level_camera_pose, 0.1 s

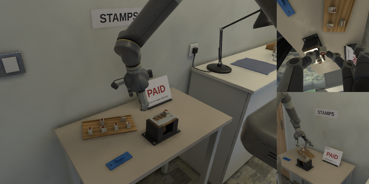R 26 437 718, 21 96 19, -27 -13 95, 17, tips 0 -21 176, 30 94 176, 0 19 178, -30 94 176. Base. Camera 599, 1 47 88, 100 -2 0
R506609429521596519473487595017t500500500i500500500m500500500r500500500 B500500500

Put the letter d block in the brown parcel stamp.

R515609428526594524448493585003t500505498m500492497
